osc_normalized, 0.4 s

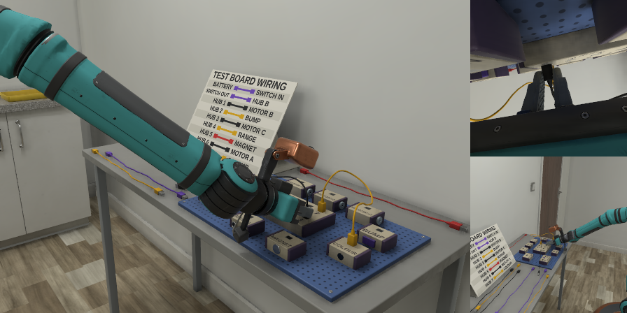R 515 -596 817, 77 -44 -45, 50 87 0, 14. Camera -285 -760 1199, 88 35 -31, 37 -93 0

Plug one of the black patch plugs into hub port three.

[0.001, -0.001, 0.006, 0.000, 0.000, 0.000, 0.48]
